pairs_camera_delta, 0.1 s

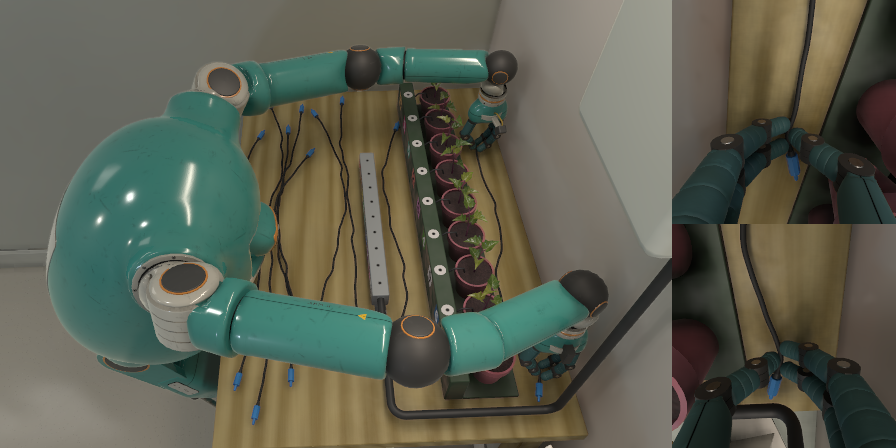R 376 263 1030, 1 67 74, 100 -4 1, 0, tips 0 -12 147, 12 4 147, -12 3 148. L 351 -199 1397, 1 57 82, -98 16 -10, 0, tips 0 13 147, 12 -3 147, -12 -2 147. Base. Camera 1009, -1 -62 -78

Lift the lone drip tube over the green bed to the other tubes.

R: position x=-1 y=-19 z=-17 rotation rx=-0.1 ry=+0.2 rz=+0.1 thumb thumb_x=+0 thumb_y=+31 thumb_z=-18 index index_x=+0 index_y=-20 index_z=-12 middle middle_x=+0 middle_y=-24 middle_z=-14 | L: position x=+0 y=-19 z=-18 rotation rx=+0.0 ry=+0.1 rz=-0.1 thumb thumb_x=+0 thumb_y=-30 thumb_z=-18 index index_x=+0 index_y=+24 index_z=-14 middle middle_x=+0 middle_y=+23 middle_z=-14 | base forward=+0 left=+0 turn_left=+0.0
